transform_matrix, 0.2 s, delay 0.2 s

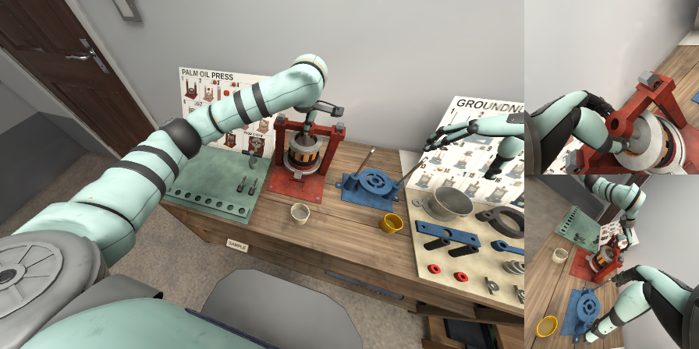R 466 -255 293, -1 0 -100, 50 87 0, 81, tips 13 -10 103, 18 89 104, 3 90 105. L 592 36 214, -1 -2 -100, -100 6 1, 43, tips 13 -12 105, 18 -68 106, 3 -67 106. Base. Head 18 46. Camera 151 23 567, 54 22 -82, 30 -95 -5
right matrix: -0.865 0.502 -0.006 0.466 0.502 0.865 0.001 -0.255 0.006 -0.002 -1.000 0.293; gripper: 0.081; thumb: 0.013 -0.010 0.103; index: 0.018 0.089 0.104; middle: 0.003 0.090 0.105
left matrix: -0.058 -0.998 -0.012 0.592 -0.998 0.059 -0.019 0.036 0.020 0.010 -1.000 0.214; gripper: 0.043; thumb: 0.013 -0.012 0.105; index: 0.018 -0.068 0.106; middle: 0.003 -0.067 0.106
base: 0.000 0.000 0.000
head: 0.313 0.802

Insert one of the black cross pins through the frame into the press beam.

right matrix: -0.865 0.502 -0.006 0.466 0.502 0.865 0.001 -0.255 0.005 -0.002 -1.000 0.293
left matrix: -0.059 -0.998 -0.012 0.592 -0.998 0.059 -0.019 0.036 0.020 0.011 -1.000 0.217; gripper: 0.052; thumb: 0.013 -0.009 0.105; index: 0.018 -0.071 0.106; middle: 0.003 -0.069 0.106
head: 0.311 0.802
